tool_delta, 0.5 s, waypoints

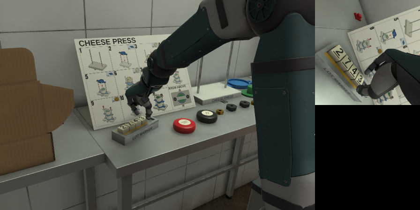R -32 371 769, 21 94 26, -78 0 63, 19, tips 14 22 124, 15 69 125, 6 44 64. Base. Camera 430, 2 40 92, 100 -5 0

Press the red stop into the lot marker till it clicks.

R522535415501512502505t501497500i500505500m500499511 B500500500
